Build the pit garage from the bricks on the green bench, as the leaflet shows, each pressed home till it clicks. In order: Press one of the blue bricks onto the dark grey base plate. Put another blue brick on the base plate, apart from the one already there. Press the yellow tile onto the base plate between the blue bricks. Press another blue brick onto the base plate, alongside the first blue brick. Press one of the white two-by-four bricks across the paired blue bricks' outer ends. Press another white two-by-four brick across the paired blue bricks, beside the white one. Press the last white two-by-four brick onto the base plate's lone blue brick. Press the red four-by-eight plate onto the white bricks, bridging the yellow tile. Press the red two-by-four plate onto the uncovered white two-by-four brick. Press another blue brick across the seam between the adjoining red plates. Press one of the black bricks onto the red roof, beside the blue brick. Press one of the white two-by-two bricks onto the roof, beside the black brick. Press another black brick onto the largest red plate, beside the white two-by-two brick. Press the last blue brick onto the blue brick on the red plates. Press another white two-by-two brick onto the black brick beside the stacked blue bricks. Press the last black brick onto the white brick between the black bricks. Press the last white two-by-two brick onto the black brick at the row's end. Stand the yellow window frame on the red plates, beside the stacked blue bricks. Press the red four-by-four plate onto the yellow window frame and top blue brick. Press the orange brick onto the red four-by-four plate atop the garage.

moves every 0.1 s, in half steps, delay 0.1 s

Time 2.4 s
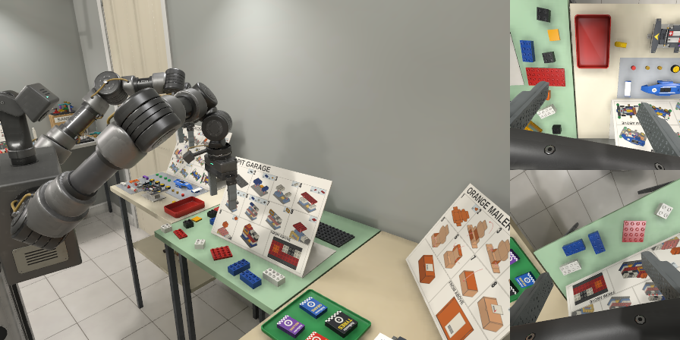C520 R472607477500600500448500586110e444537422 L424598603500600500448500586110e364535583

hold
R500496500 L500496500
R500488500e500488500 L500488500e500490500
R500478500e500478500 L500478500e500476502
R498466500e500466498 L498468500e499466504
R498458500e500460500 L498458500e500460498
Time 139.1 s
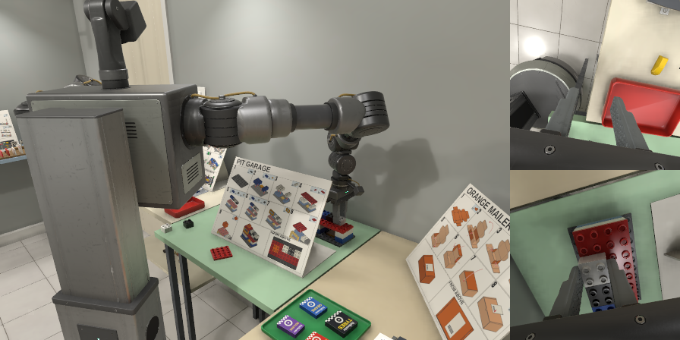C520 R569652528501600500426501432030e571549477 L390644583500600500574500567041e342537578

hold
hold
R498502500500500500511
hold
hold
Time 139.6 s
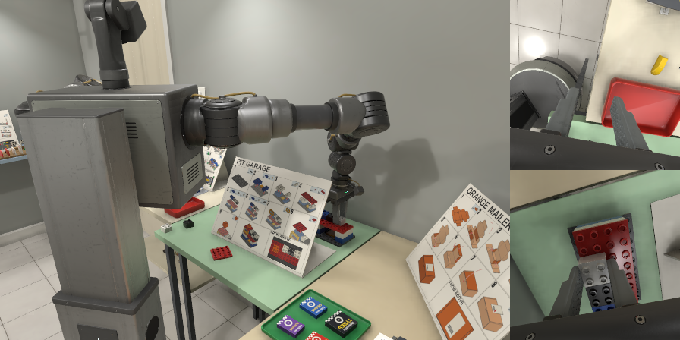C520 R569652528501600500426501432041e571549477 L390644583500600500574500567041e342537578

hold
R500494500
R500468500
R495444503
R474440521
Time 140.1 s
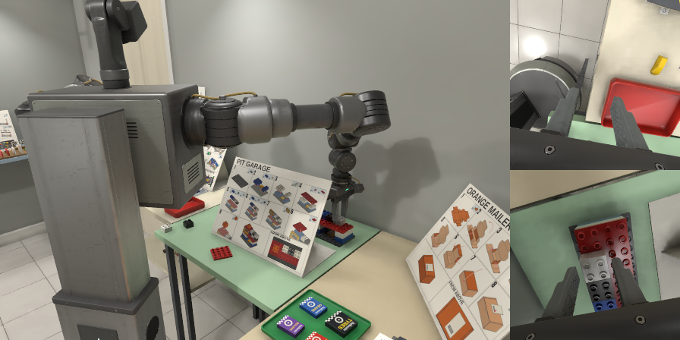C520 R568646528500600500426500432041e572546476 L391644583499600500574500567041e342537578

R448450541498502500500
R424470563e481480568
R409490577500504500500e468490590
R402500581e463494595
R399502579500502500500
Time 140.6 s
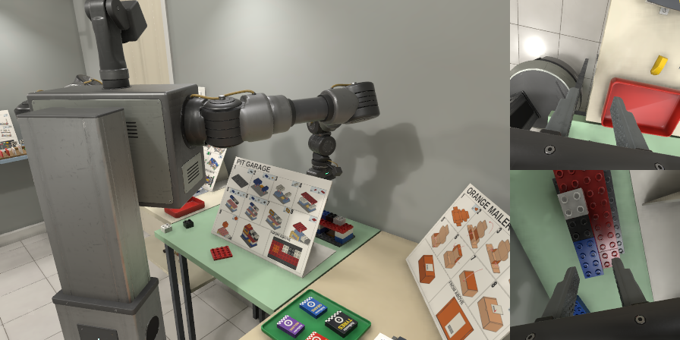C520 R548640545500600500425500434041e565543493 L390644584500600500574500567041e342537578

R401504579500502500500
R401506579500504502500
R402506581
R402506581500502500500e425506592
R402506581500502500500e418506589
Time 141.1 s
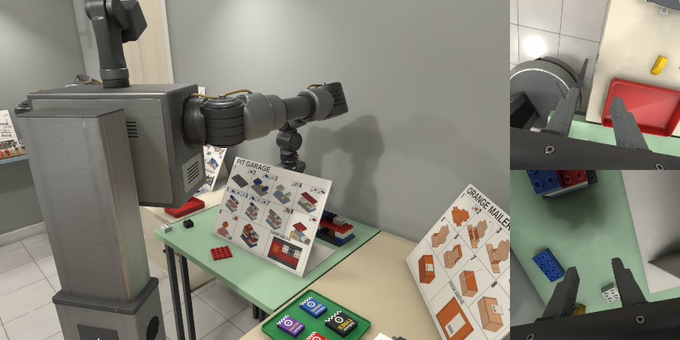C520 R522641566500600500423500436041e548545519 L390644583499600500574500567041e342537578

R402506581500502500500e411512583
R400508581500504500500e401516577
R401508579e395516570
R401508579502502500500e390516563
R402510581502502500500e376518558
